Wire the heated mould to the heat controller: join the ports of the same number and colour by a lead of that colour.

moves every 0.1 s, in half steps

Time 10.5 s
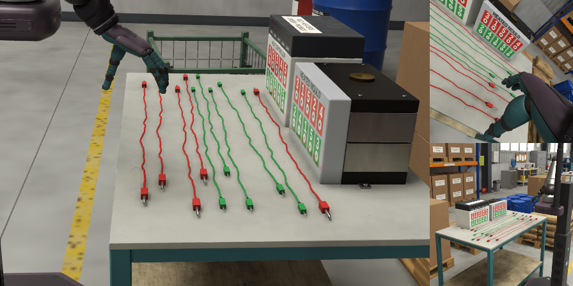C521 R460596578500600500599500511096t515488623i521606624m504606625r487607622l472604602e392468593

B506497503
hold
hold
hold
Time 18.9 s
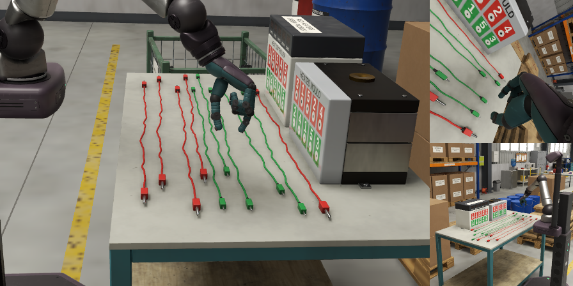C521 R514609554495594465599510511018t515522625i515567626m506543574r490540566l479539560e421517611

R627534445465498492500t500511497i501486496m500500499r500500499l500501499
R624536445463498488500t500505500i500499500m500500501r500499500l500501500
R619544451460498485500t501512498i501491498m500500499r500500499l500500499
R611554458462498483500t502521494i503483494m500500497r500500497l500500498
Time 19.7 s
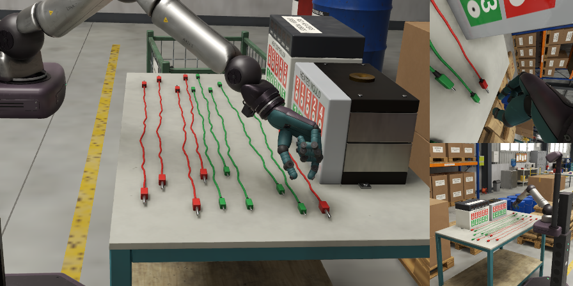C521 R547629542506576435599501511011t515528624i515565626m506544574r490540566l478539559e450545613

R520550504
hold
R500506500
hold
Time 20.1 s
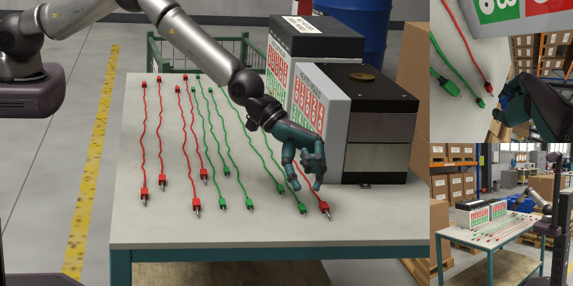C521 R549633542507573433599500511012t515528624i515565626m506544574r490540566l478539560e454551615

hold
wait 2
R494496500
hold
hold
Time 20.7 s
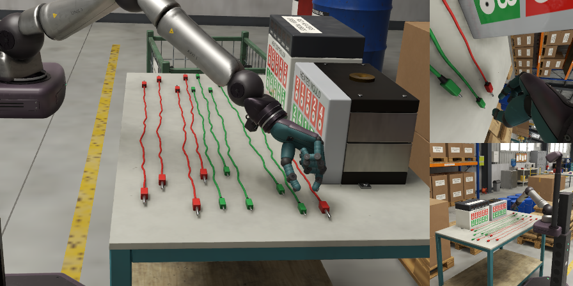C521 R549633542508573433599500511012t515528624i515565626m506544574r490540566l478539560e454550615

hold
hold
R495518509499498502500
R493538518
R493552518
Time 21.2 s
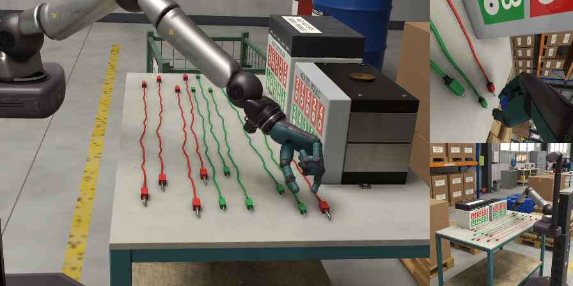C521 R549636543507573432599500511012t515528624i515565626m506544574r490540566l478539560e454551615

R495546512
R496530505
hold
hold
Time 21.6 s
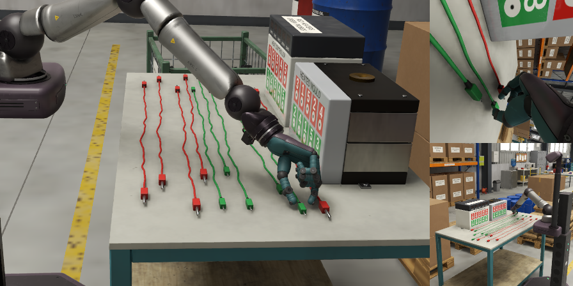C521 R548642544508573432599500512012t515528624i515565626m506544574r490540566l478539560e456554615

hold
Rt500505500i501494500
hold
Rt500505500i501494500
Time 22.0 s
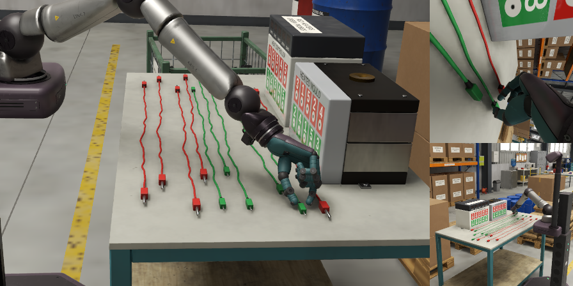C521 R548642544508573432599500512006t515532624i516561626m506544574r490540566l478539560e456554615

Rt500504500i501494500
Rt500504500i500494500
Rt500504500i500494500
Rt500501500i500497499
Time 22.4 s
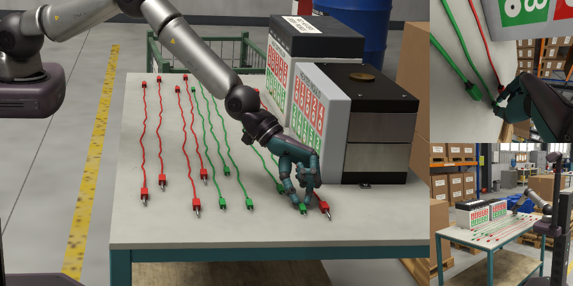C521 R548642544508573432599500512001t515534625i516556627m506544574r490540566l478539560e456554615

Rt501507498i502491497m500500499r500500499l501500499
Rt501514495i502486494m500500497r500500497l501500497
Rt502518493i503483492
Rt502514495i503485494m500500497r500500497
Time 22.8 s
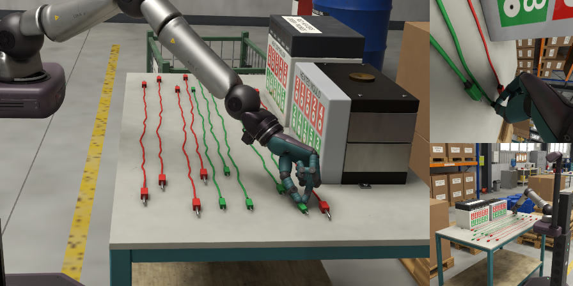C521 R548642544508573432599500512000t514538623i517550624m506544571r490540563l479539557e456554615

Rt503514495i503487495m500500497r500500497l501500498
Rt503515494m500500497l501500498
Rt503517494i501486494m500500497r500500497l500500498
Rt504518493i499486493m500500497r500500497l500500498
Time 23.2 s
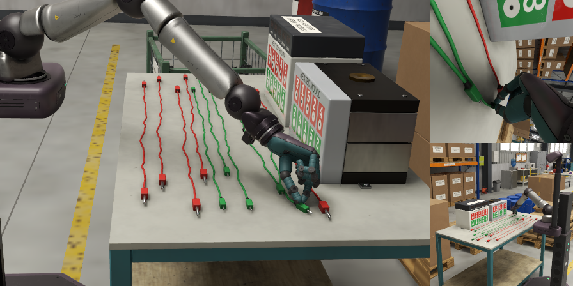C521 R548642544508573432599500512000t513538623i521548624m506544568r490540560l479539555e456554616

hold
R497502500t506519493m500500497r500501497l500501498
hold
Rt504511496i501493497m500500499r500500499l500500499
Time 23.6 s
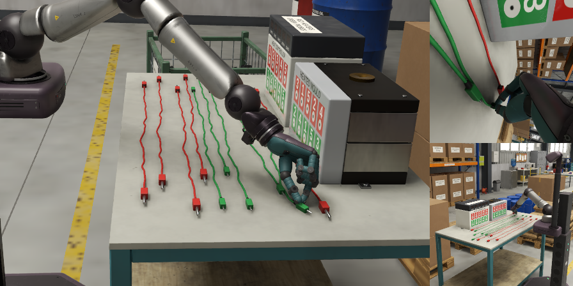C521 R548642544508573432599500512000t513538624i518548624m506544565r490541557l479540552e456554616

Rt500501500i500499500m500500501r500499501l500499501
Rt500498500i500502500m500500502
Rt500496500i500504500r500500501
Rt501490500i499512500m500500502r500500502l501500502
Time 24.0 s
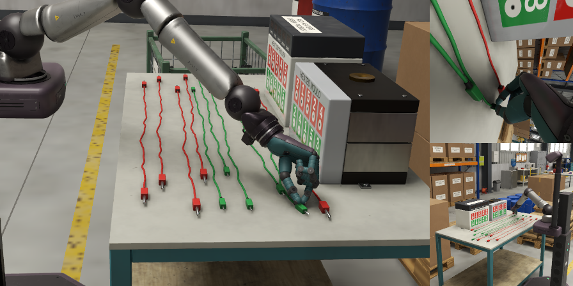C521 R548642544507573432599501512000t512536624i518550624m506544566r491540559l478539553e456554616

Rt503486500i499517501m500500505
Rt504486500i498514501m500500505r499501504l500500502
Rt504489500i498508501m500500505r499501504l500500502
Rt505493501m500500502
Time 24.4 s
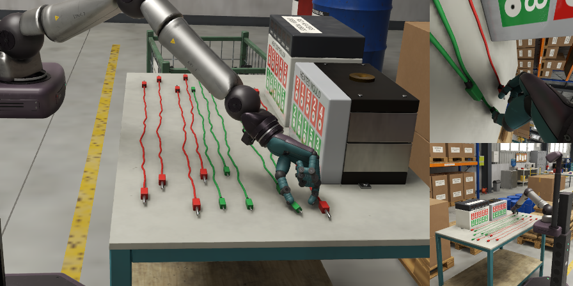C521 R548642544507573432599501512019t514521623i516567625m506544572r490540563l479539556e456554615

Rm500500502r500500502l500500502
Rt503499501m500500502r500500502
Rt502502500r500500502l500500502
Rt502504500r500500502
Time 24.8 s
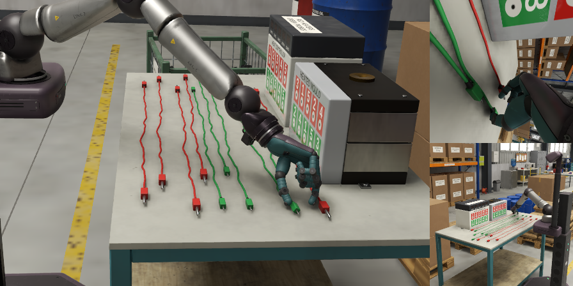C521 R548642544507573432599501512022t517519624i515567625m507543574r490540565l478539558e456554615

Rt501505500l501500502
Rt501505500
Rt500505500
Rt499504500
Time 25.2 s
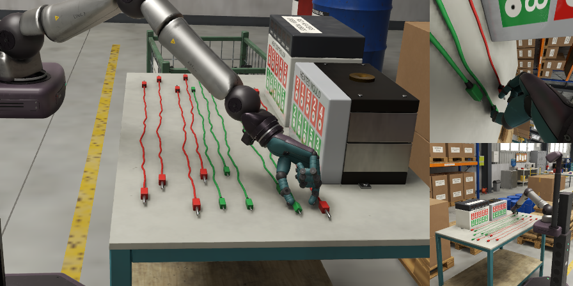C521 R548642544508573432599501512017t517524624i515567625m506543574r490540566l479539560e456554615

hold
Rt499502500
Rt499502500
hold
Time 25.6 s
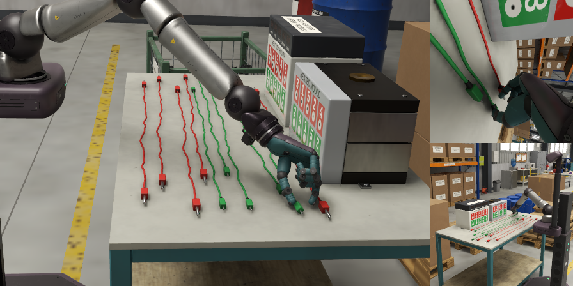C521 R548642544508573432599501512014t515526624i515567625m507543574r490540566l479539560e456554615

hold
hold
Rt500499500
hold
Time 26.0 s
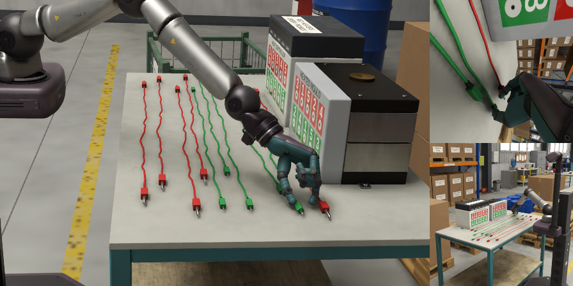C521 R548642544508573432599501512014t515526624i515567625m507543574r490540566l479539560e456554615

R497486500500504500500t500503500i500498500
R500462500504512501500t501508499i501494499m500500498r500500498l500500499
R500448500504518501500t501510498i501491498m500500497r500500497l500500497
R503448500500520500500t500498500i500501500m500500501r500500501l500500501
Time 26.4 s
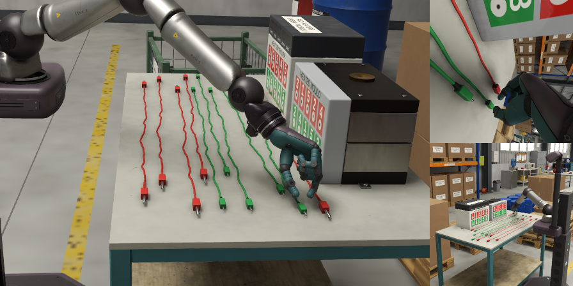C521 R548637544503574433600501505003t516534623i516561624m507543572r490540564l479539558e456553619

R502460501496518499500i499504501r500500501l500500501
R502476501
hold
hold
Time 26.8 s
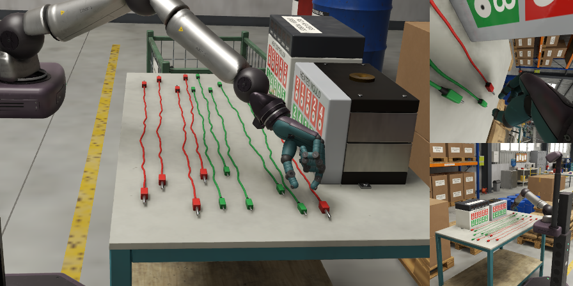C521 R549633544499573432600500499012t515527624i515566625m507543575r490540566l478539560e459554626

hold
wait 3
R497520503500494500500
R498538506501488498500
R496550505501488498500
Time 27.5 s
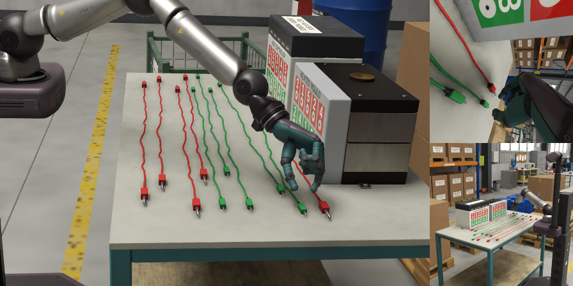C521 R549636544501573432600500501013t515527624i515566625m507543575r490540566l478539560e459555624

R497546503
R499532502
hold
hold
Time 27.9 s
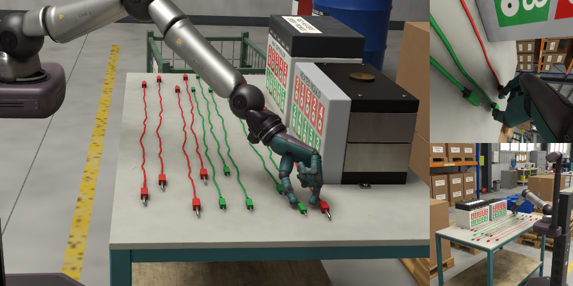C521 R549642544503573432600500505013t515527624i515566625m507543575r490540566l478539560e459557622

hold
Rt500505500i500495500
hold
Rt500505500i500495500
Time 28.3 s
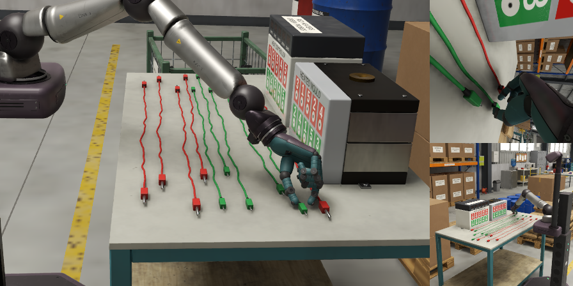C521 R549642544503573432600500505007t515531624i515562625m507543575r490540566l478539560e459557621

Rt500504500i501495500
Rt500504500i501495500
Rt500504500i501495500
Rt500504500i501495500
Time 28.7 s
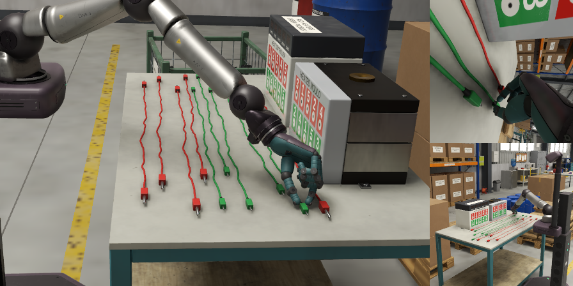C521 R549642544503573432600500505001t515534625i516558626m507543575r490540566l478539560e459557622

Rt500503499i500496499m500500499
Rt501508497i501491496m500500497r500500498l501500498
Rt501514495i502486494r500500497
Rm500500497l501500497
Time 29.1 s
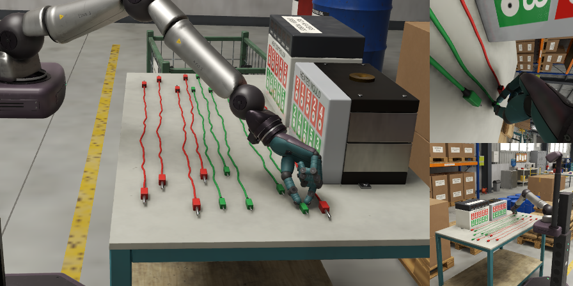C521 R549642544503573432600500505000t514538623i516554624m507543572r490540564l479539558e459557622

Rt501510497i501491497m500500497r500500497l501500497
Rt502505498i501495498m500500497r500500497
Rt502507498i501494498m500500497l500500498
Rt502508497i501492497m500500497r500501498l500501498
